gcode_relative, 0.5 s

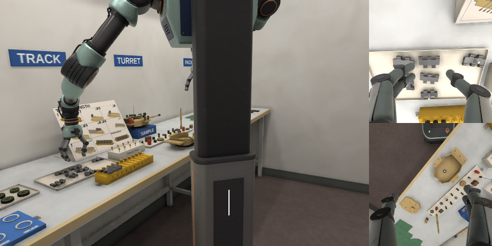R 608 -126 338, 0 0 -100, 0 100 0, 126, tips 0 -75 146, 12 74 147, -12 74 147. L 338 545 69, 0 -1 -100, 62 -78 0, 62, tips 0 40 146, 12 -39 147, -12 -39 147. Base. Camera -902 309 441, 96 -22 -20, -23 -97 -3

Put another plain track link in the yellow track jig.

T2 G91 G1 X0.7 Y2.3 Z-9.2 A0.3 B-0.1 C2.9 S61.8
